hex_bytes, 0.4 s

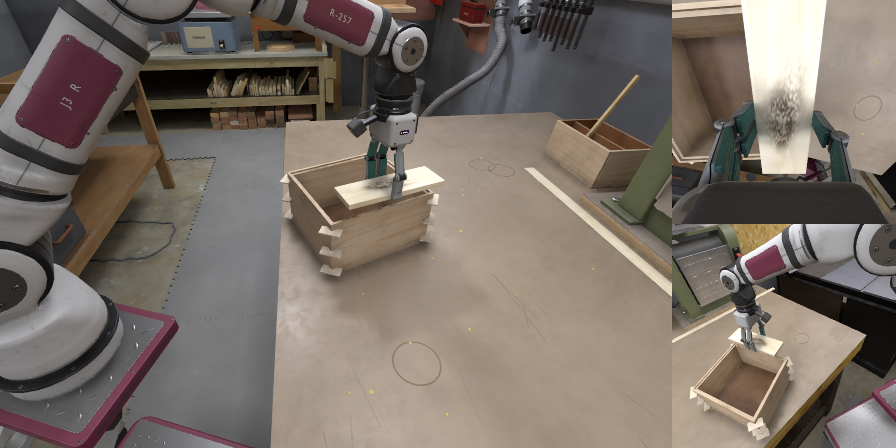R 100 354 601, 0 100 0, 40 0 -92, 69. Camera 1430, 0 61 79, 100 0 0

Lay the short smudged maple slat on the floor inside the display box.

7863B287E7F880074D812
